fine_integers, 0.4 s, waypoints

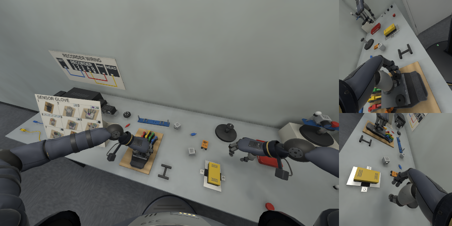R 340 -329 144, 0 -1 -100, 64 77 -1, 30, tips 15 24 125, 24 70 125, 7 70 125, -10 40 66, -21 39 60. L 377 140 66, -1 0 -100, 8 100 0, 14, tips 12 -31 124, 25 -59 125, 5 -63 125, -10 -43 56, -22 -42 51. Base. Head 0 48. Camera 128 1 689, 67 0 -74, 0 -100 0
33969,-32873,14370,-10762,-29510,88,3019,1532,2440,12455,2412,6961,12538,662,6956,12541,-993,4035,6569,-2118,3898,5976,37715,14041,6559,-1237,-31304,35,1429,1180,-3147,12393,2502,-5878,12499,477,-6274,12516,-1020,-4264,5617,-2204,-4199,5119,0,0,0,-3,8362

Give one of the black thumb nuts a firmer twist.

34013,-32912,14338,-10759,-29502,82,3044,1549,2399,12457,2410,6882,12540,662,6963,12538,-1003,4033,6532,-2150,3968,5896,38010,13994,6561,-9924,-29794,17,41,1780,-6447,10893,2103,-4341,11849,503,-4452,11649,-1070,-4222,5596,-2151,-4143,5177,-15,0,2,-7,8355
